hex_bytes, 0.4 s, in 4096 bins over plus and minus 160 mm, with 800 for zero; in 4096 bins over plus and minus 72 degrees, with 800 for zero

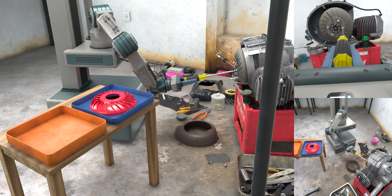R 213 601 1514, 97 -19 -11, -11 4 -99, 31. Base. Camera 952, -2 42 91, 100 6 0

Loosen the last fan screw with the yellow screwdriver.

82E7EC830800800800CF0800800800
